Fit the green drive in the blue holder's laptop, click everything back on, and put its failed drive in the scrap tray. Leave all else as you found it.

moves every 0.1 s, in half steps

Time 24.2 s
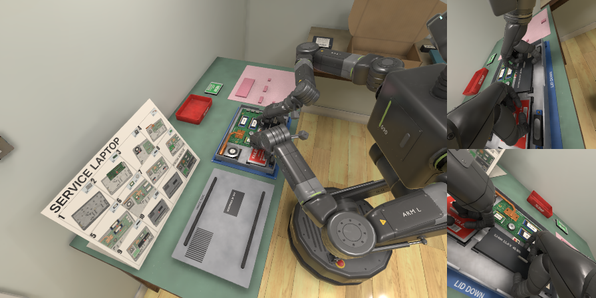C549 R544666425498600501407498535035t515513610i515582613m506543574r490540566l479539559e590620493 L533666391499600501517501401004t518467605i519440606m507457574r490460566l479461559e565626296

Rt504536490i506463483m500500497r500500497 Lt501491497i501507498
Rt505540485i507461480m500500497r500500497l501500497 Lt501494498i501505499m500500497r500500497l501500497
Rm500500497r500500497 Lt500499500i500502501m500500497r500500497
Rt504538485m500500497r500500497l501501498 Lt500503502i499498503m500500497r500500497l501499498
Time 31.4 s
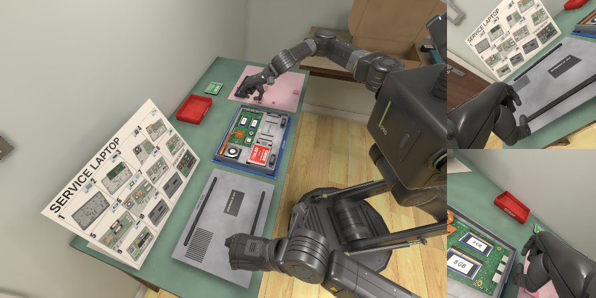C549 R526652457496600502408496539008t517530607i518562608m506543574r490540566l479539559e606612503 L508652293495600502594505465011t517472606i518434608m507457574r490460566l478461559e601616246

R506498395501502502500t500501500i500499500m499500500r500500499l500500501e421508460
R504498396501502502500t500504498i500498499m500500499l500499500e416506451
R504498396t500500501i499505502m500500501r500500501l500500501e416506443
R506500395500502500500e416510435
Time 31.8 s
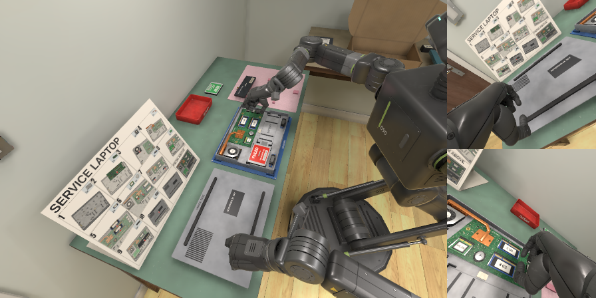C549 R527652434496600503409495540003t517533605i519558606m506543574r490540566l479539559e589614493 L508652293495600502594505465011t517472606i518434608m507457574r490460566l478461559e601616246

R506498395e418508427
R506498395501502502500i500501501e421508419
R503496394e426494413
R506498395501502502500e432468410
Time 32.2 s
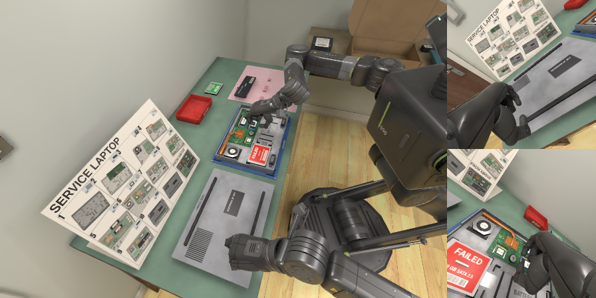C549 R528652412495600503409494542005t517532606i518562608m506543574r490540566l478539560e573614476 L508652293495600502594505465011t517472606i518434608m507457574r490460566l478461559e601616246

R506500395e439446406
R506502402500502500500e450440406
R504516424498502501500e466450422
R505534453498502501500e482468448
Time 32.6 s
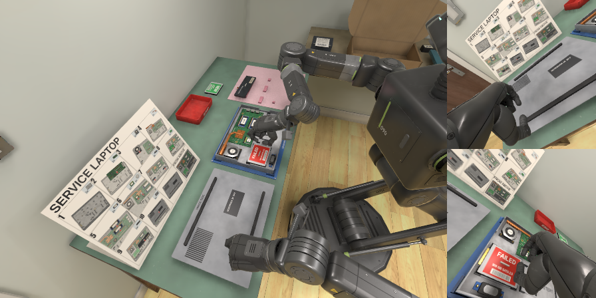C549 R529654391494600504410493543005t517532606i518562608m506543574r490540566l478539560e562603457 L508652293495600502594506465011t517472606i518434608m507457574r490460566l478461559e601615246

R502526480e491484473
hold
hold
hold
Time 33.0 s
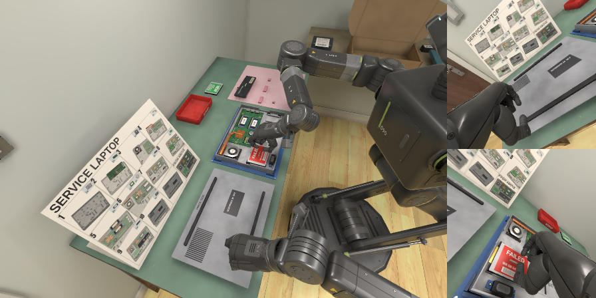C549 R529658388494600503410493544005t517532606i518562608m506543574r490540566l478539560e561601454 L508652293495600502593505465011t517472606i518434608m507457574r490460566l478461559e601616246

R503498501
hold
R502500503
R503500505
hold
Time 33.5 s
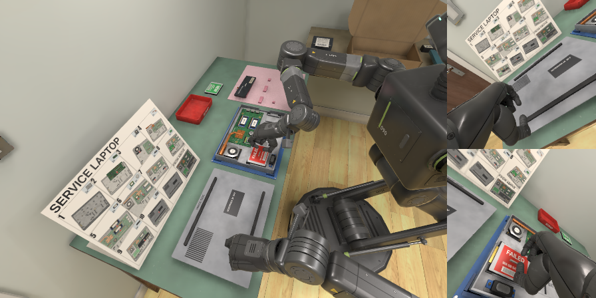C549 R529658389494600503410493544005t517532606i518562608m506543574r490540566l478539560e561601454 L508652293495600502594506465011t517472606i518434608m507457574r490460566l478461559e601616246

hold
hold
R501520502
R500540504
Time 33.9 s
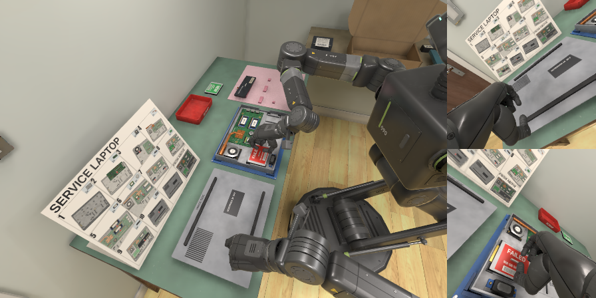C549 R529661389494600503410493544005t517532606i518562608m506543574r490540566l478539560e561602454 L508652293495600502594506465011t517472606i518434608m507457574r490460566l478461559e601616246

R500542504
R499526503
R501510502
hold
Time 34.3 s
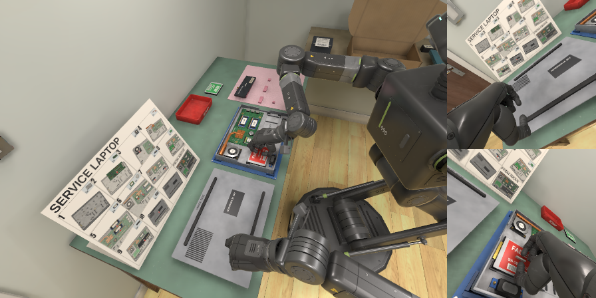C549 R529665389494600503410493544005t517533605i518561608m506543574r490540566l478539560e561606454 L508652293495600502593506465011t517472606i518434608m507457574r490460566l478461559e601616246

R503504501500502500500
Rt501502501i500497500
Rt500504501i500495500
hold
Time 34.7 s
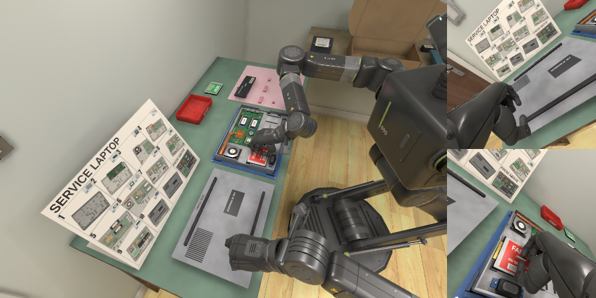C549 R529665389494600503411493544001t517535605i518558608m506543574r490540566l478539560e561606454 L508652293495600502593506465011t517472606i518434608m507457574r490460566l478461559e601616246

R502504503i501495500
Ri501495500
Rt501501501
Rt501502501i500501501
Rt500502501
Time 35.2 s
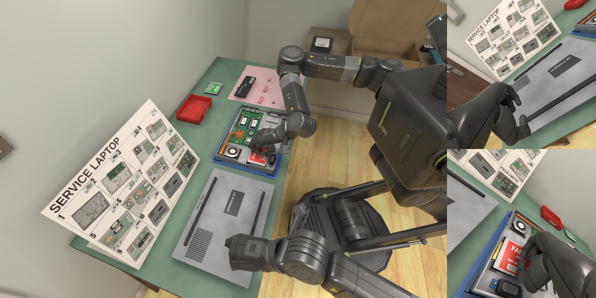C549 R529665389494600503411493545000t517538606i519555608m506543574r490540566l478539560e561606454 L508652293495600502593506465011t517472606i518434608m507457574r490460566l478461559e601616246

Rt500503501
Rt500503501
Rt500501500
Rt501507496i501491496m500500499r500500499l500500499
Rt503516489i503483489m500500497r500500497l501500497
Rt504522483i505478483
Ri505479483m500500497r500500497l501501497
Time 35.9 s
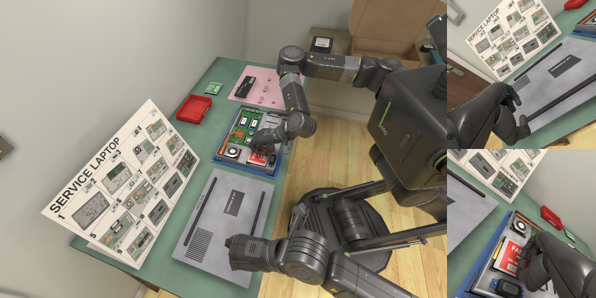C549 R529665389494600503411493545000t517540605i519554607m506543572r490540564l479539557e561606454 L508652293495600502594506465011t517472606i518434608m507457574r490460566l478461559e601616246

Rt504523483i505478483m500500497r500500497
Rm500500497r500500497l500500498
Rm500500497r500500497l500500498
hold
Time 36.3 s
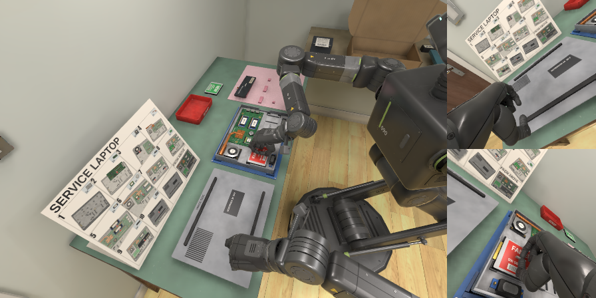C549 R529665389493600503411493545000t517541606i519554608m506544568r490540560l479540555e561606454 L508652293495600502593506465011t517472606i518434608m507457574r490460566l478461559e601616246

R502498503m500500497r500501497l500501498
R502472503
R499444505i505478482m500500497r500501498l500501498e503464505
R483432522
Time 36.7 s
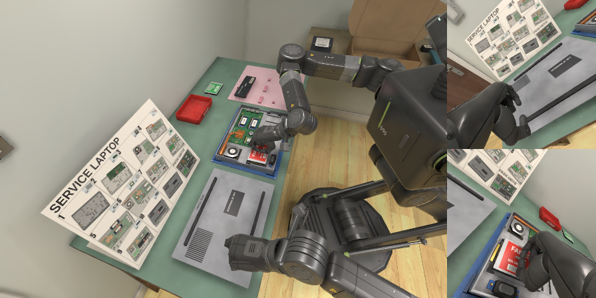C549 R529660389494600503411493545000t517540606i519554608m506544565r490541557l478541552e561603455 L508653293495600502593505465011t517472606i518434608m507457574r490460566l478461559e601616246

R465442539
R446466559m500501499r500501499
R431488572
R425498578e525502550
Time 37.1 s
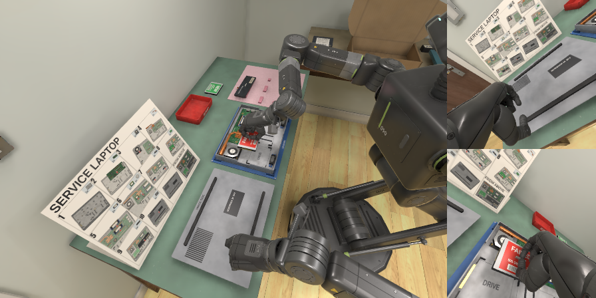C549 R518653400494600503411493545000t517541606i519554608m506544563r490542556l478541552e565599464 L508652293495600502593506465011t517472606i518434608m507457574r490460566l478461559e601616246

R428500579e522498538
R429498576
R429498576
R429500576
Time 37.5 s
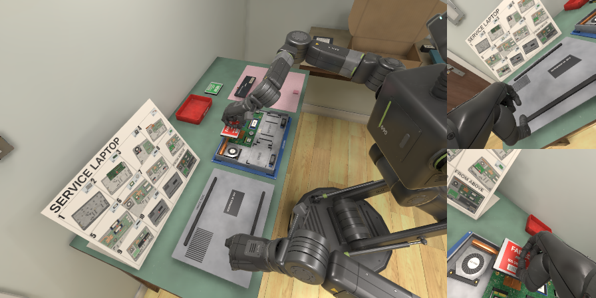C549 R502653416494600503411493544000t517541606i519554608m506545563r490542556l478541551e569600471 L508652293495600502594506465011t517472606i518434608m507457574r490460566l478461559e601615246

R427500577
R427498577499498503500
R429498576e498504501
R430498578e494502494
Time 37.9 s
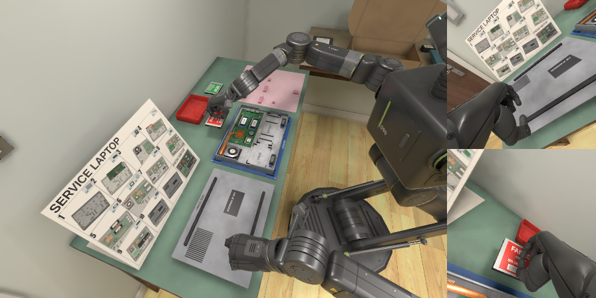C549 R486653432494600503410493544000t517541606i519554608m506545563r490542556l478541551e571601474 L508652293495600502593506465011t517472606i518434608m507457574r490460566l478461559e601615246

R429498576
R428498574
R429500573
R428498572
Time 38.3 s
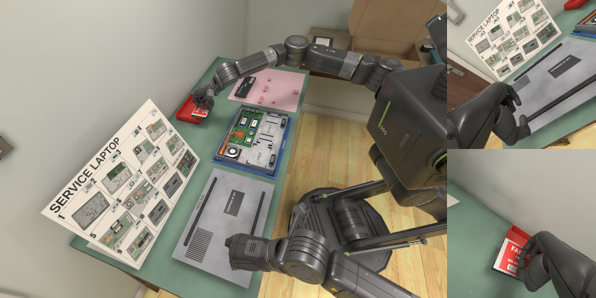C549 R470654449494600503410493544000t517541606i519554608m506545563r490542556l478541551e568603470 L508652293495600502594506465011t517472606i518434608m507457574r490460566l478461559e601615246

R434498566 L503498501
R458498543
hold
R499496498
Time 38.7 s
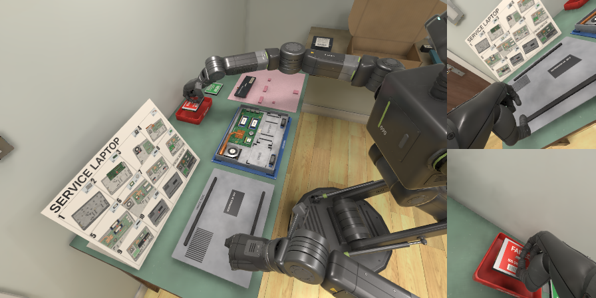C549 R460654458494600503410493544000t517541606i519554608m506545563r490542556l478541551e564606462 L508652293495600502594505465011t517472606i518434608m507457574r490460566l478461559e601615246

hold
hold
hold
hold
R504520500501502502500
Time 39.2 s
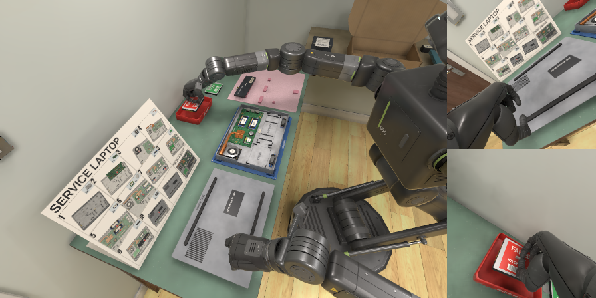C549 R460654458493600503410492544000t517541606i519554608m506545563r490542556l478541551e564606461 L508652293495600502594505465011t517472606i518434608m507457574r490460566l478461559e601615246

R505542501500504504500
R506552503
R505546504499504503500e499518498
R503534501499502503500
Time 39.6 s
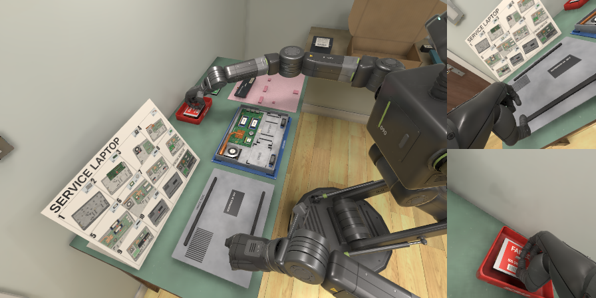C549 R460664459491600504412491546000t517541606i519554608m506545563r490542556l478541551e564610463 L508652293495600502594505465011t517472606i518434608m507457574r490460566l478461559e601616246

R502522499
R503516501
R503514501
R503506501
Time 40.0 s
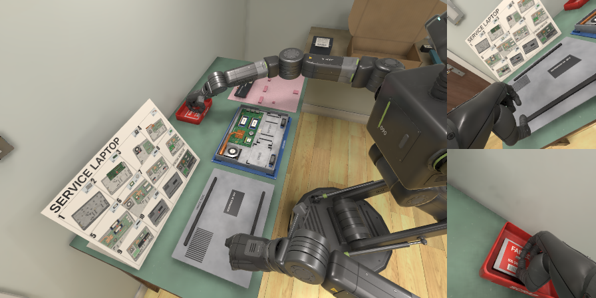C549 R460668458490599503412490546000t517541606i519554608m506545563r490542556l478541551e564612462 L508652293495600502593506465011t517472606i518434608m507457574r490460566l478461559e601616246

hold
R503506501
hold
Rt503518488i504482487r499501499
R503502501t501507496i501493496r500501500
R503500501t500499500i500501500r500499500
Rr500499500
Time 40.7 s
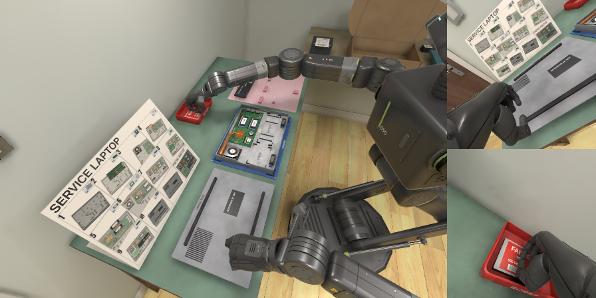C549 R460668458490599503412490546000t517540606i519554608m506545563r490542556l478542551e564612462 L508653293495600502594505465011t517472606i518434608m507457574r490460566l478461559e601616246

Rt500498500i500502500
Rt500497500i500503500
Rt500493501i499506500m500500502r500500502l500499501
Rt501491502i499507500m500499506r500499504l500498504
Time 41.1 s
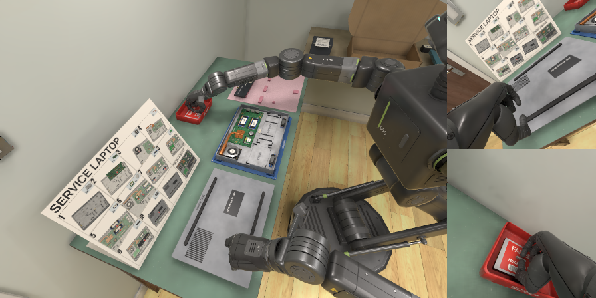C549 R460668458491599503412490546000t517537605i518559608m506544564r490541557l478541552e564612462 L508652293495600502594505465011t517472606i518434608m507457574r490460566l478461559e601616246

R503494501t501491501m500498507l500499503
R504472500t501492502i500501500m500499507r500499506l501498503
R504446500m500500505l501498503
R503426501t500498501i500499500r500500504l501499503
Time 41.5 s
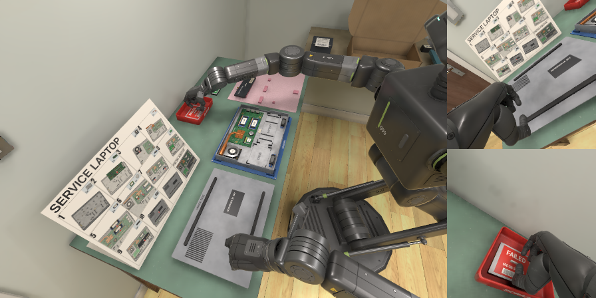C549 R460661459491599503412490546009t518528607i518562608m506543573r490540564l479538557e564610463 L508652293495600502593506465011t517472606i518434608m507457574r490460566l478461559e601616246

R505428504t500503500m500501502r500500502
R513436527r500500502l500500501
R524450553499500498500l500500501e520474535
R534470578e531482549
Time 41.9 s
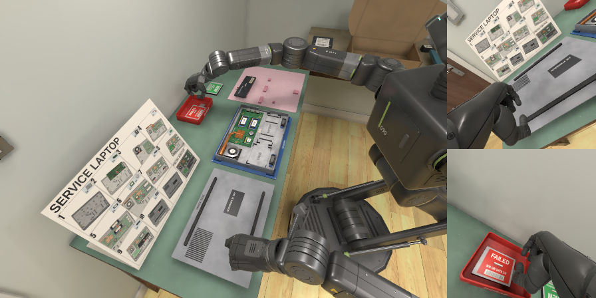C549 R463649466491600503412491546006t518531607i518562608m506544574r490540566l479538559e567604468 L508652293495600502593506465011t517472606i518434608m507457574r490460566l478461559e601615246

R541486590499498498500l500501501e538494557
R543498593501498497500e538502554
R541498594
R540498592499498498500
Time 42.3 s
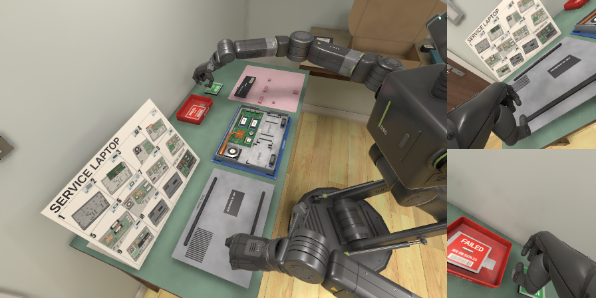C549 R472649486492600503411492545006t518532607i518562608m506544574r490540566l478539559e575603480 L508652293495600502593505465011t517472606i518434608m507457574r490460566l478461559e601615246

R544498595499498498500
R544502595
R540508588502498499500
R529524562
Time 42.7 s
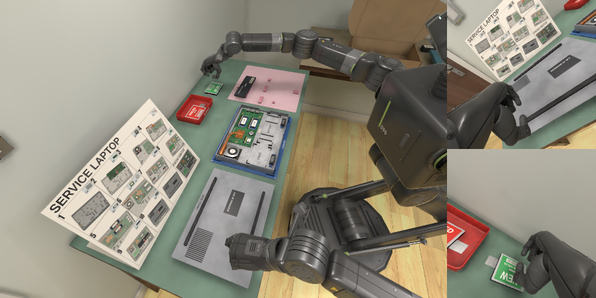C549 R480650505493600504410492544006t518532607i518562608m506544574r490540566l478539559e583605489 L508652293495600502593506465011t517472606i518434608m507457574r490460566l478461559e601615246

R517540537
R508550514e501516502
R505548504e497514499
R503530501
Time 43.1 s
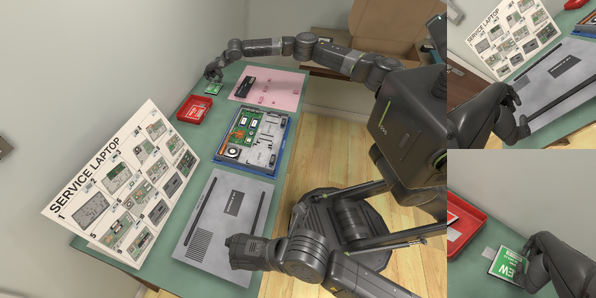C549 R481661508494600504410493544006t518532607i518562608m506544574r490540566l478539559e585608490 L508652293495600502593505465011t517472606i518434608m507457574r490460566l478461559e601615246

hold
hold
R502496496
hold
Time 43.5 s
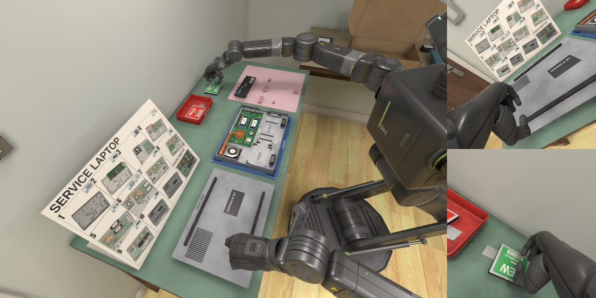C549 R481661508493600504410493544006t518532607i518562608m506544574r490540566l478539559e585609490 L508652293495600502593506465011t517472606i518434608m507457574r490460566l478461559e601615246

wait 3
R502496499
R502494499
hold
hold
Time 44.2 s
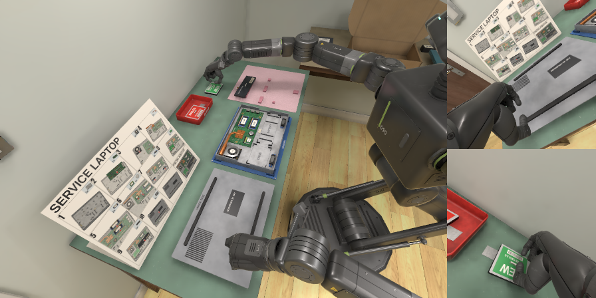C549 R481661508494600504410493544006t518532607i518562608m506544574r490540566l478539559e585609490 L508652293495600502594505465011t517472606i518434608m507457574r490460566l478461559e601615246

hold
R502516499499500498500
R503534501
R503536501
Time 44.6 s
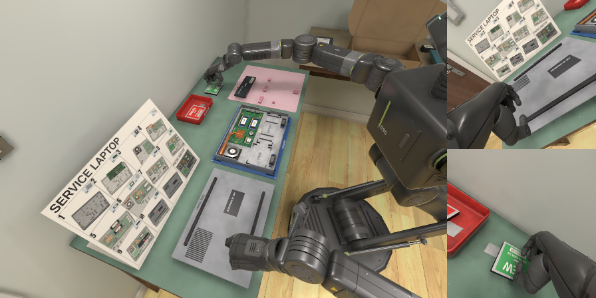C549 R481666508495600503410494544006t518532607i518562608m506544574r490540566l478539559e584610489 L508652293495600502594505465011t517472606i518434608m507457574r490460566l478461559e601615246

R503528501
R503520501
R503514501
Rt500501500
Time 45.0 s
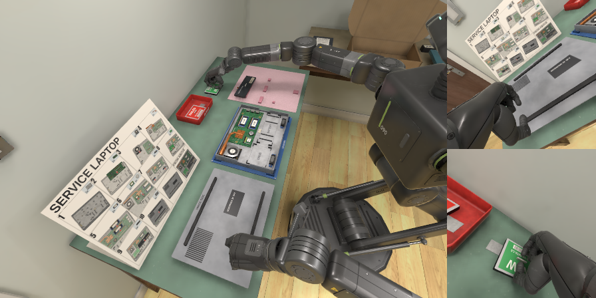C549 R481669508494600503410493544005t518532606i518562608m506544574r490540566l478539559e584612489 L508652293495600502593506465011t517472606i518434608m507457574r490460566l478461559e601615246

R503506501500500500500
hold
Rt500502501i500497500
R503506501t500504501i501495500
hold
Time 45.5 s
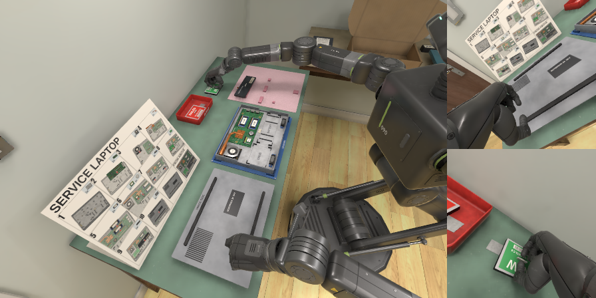C549 R481669508494600503410493544002t518534606i518559608m506544574r490540566l478539559e584613489 L508652293495600502593506465011t517472606i518434608m507457574r490460566l478461559e601615246

Ri500495500
Ri500495501
Rt500501501i500495500
Rt500502501
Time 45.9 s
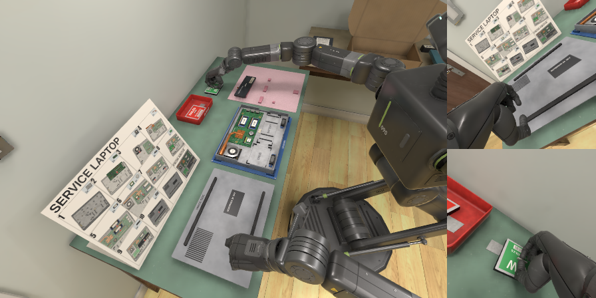C549 R481669508494600503410493544000t518537606i519553608m506544574r490540566l478539559e584613489 L508652293495600502594505465011t517472606i518434608m507457574r490460566l478461559e601615246

Rt500503500i500501500
Rt501502498i501496498
Rt502511493i503487492m500500497r500500497l501500498
Rt503519487i505480485
Rt503522485i505479484m500500497r500500497l501500497
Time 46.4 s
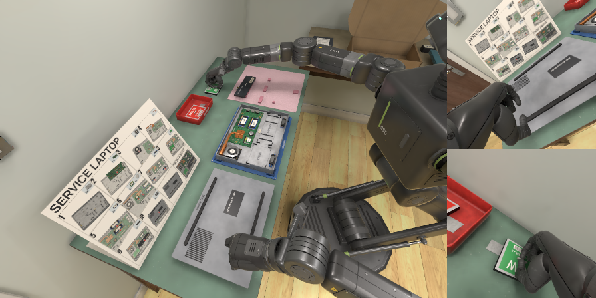C549 R481669508494600503410493544000t518538605i519552607m507544572r490540564l479539558e584613489 L508652293495600502593505465011t517472606i518434608m507457574r490460566l478461559e601615246

Ri505478483m500500497r500500497
Rt503523484m500500497r500500497l501500498
Ri505478482m500500497r500500497l500500498
Rm500500497r500500497l500500498
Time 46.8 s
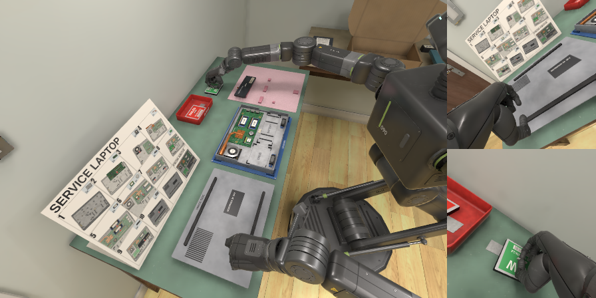C549 R481669508493600503410493544000t518539606i519552608m507544568r490540561l479539555e584613489 L508652293495600502593506465011t517472606i518434608m507457574r490460566l478461559e601615246

hold
R504500500m500500497r500501497l500501498
R504474500
R504442500
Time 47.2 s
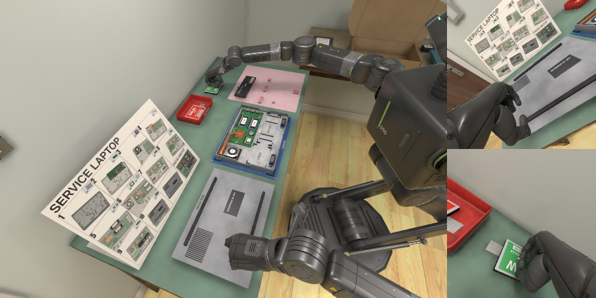C549 R481666509494600503410494544000t518539606i519552608m507544564r491541557l479540552e584612489 L508653293495600502593505465011t517472606i518434608m507457574r490460566l478461559e601616246

R505418493t504523482m500501498r499501499l500501499
R509420483500498500500e508464507
R511444475500484500500
R514468469500470500500i505478480r500502499l500501499
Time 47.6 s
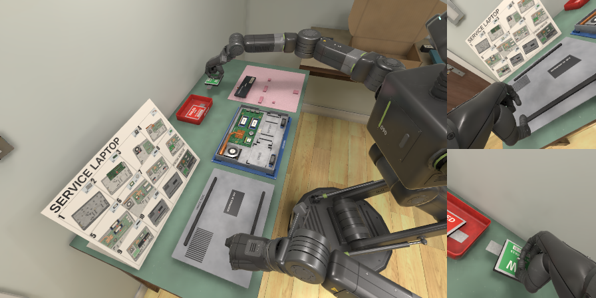C549 R483653505494600503407493537000t518539606i519552608m507545563r490541557l478541552e587606492 L508652293495600502594506465011t517472606i518434608m507457574r490460566l478461559e601615246

R517486458500464500500
R521492453498462501500
R523496447497462499500
R522498450499462498500
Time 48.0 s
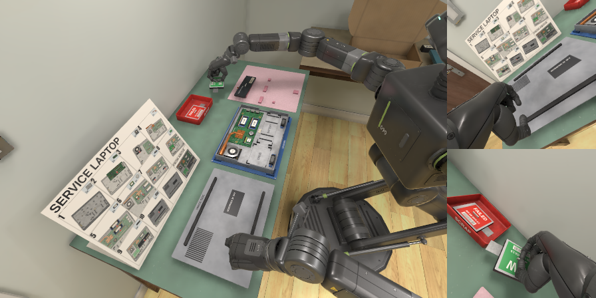C549 R487652495494600501401494510000t518539606i519552608m507545563r490543556l478542551e592606495 L508652293495600502593505465011t517472606i518434608m507457574r490460566l478461559e601615246

R521498448500462500500
R521498448498462501500
R523496447498462501500
R522496450500462500500
